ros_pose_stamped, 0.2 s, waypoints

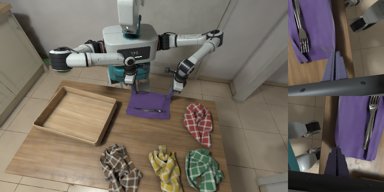R 296 -31 54, 6 12 -99, 91 -41 1, 2. L 386 177 55, -5 -13 -99, -91 41 -1, 2. Base. Camera 870 -168 800, -56 20 -80, 26 96 6
right_pose: {position: {x: 0.2964, y: -0.0312, z: 0.0541}, orientation: {x: -0.838, y: -0.542, z: -0.058, w: 0.033}}
right_gripper: {position: 0.0022}
left_pose: {position: {x: 0.3856, y: 0.1773, z: 0.0552}, orientation: {x: 0.542, y: -0.837, z: 0.043, w: 0.058}}
left_gripper: {position: 0.0018}
base: {forward: 0.0000, left: 0.0000, turn_left: 0.000}

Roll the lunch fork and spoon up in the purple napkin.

right_pose: {position: {x: 0.3062, y: -0.0357, z: 0.0651}, orientation: {x: -0.838, y: -0.541, z: -0.045, w: 0.050}}
right_gripper: {position: 0.0030}
left_pose: {position: {x: 0.3954, y: 0.1731, z: 0.0659}, orientation: {x: 0.544, y: -0.836, z: 0.021, w: 0.070}}
left_gripper: {position: 0.0031}
base: {forward: 0.0000, left: 0.0001, turn_left: 0.000}
